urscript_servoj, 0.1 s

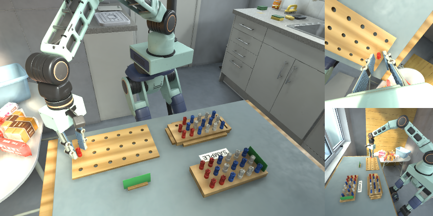R joints 69 53 17 71 -16 58 -80, 349 -529 60, 0 0 -100, 50 -87 0, 30. Torso joints 349. Base. Camera 828 -549 563, -63 46 -63, 56 83 4
servoj([1.1976, 0.9209, 0.2953, 1.2383, -0.2718, 1.0189, -1.3931])
rq_move(199)
set_torso([0.349])
set_base([0.000, 0.000, 0.0000])

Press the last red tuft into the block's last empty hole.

servoj([1.1968, 0.9304, 0.2926, 1.2429, -0.2738, 1.0022, -1.3917])
